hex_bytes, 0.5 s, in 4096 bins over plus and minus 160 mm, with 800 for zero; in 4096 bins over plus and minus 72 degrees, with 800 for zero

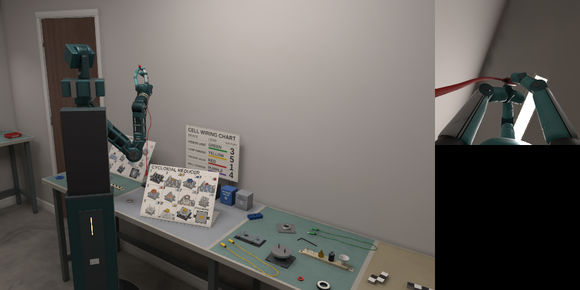R -432 149 2035, -18 -91 38, -47 -26 -85, 17, tips 0 22 125, 13 8 156, -11 6 153. Base. Camera 1805, 1 28 96, 100 -3 0

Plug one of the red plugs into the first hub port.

89F7A66A481D805809FD2800800800800800800800800800800800800
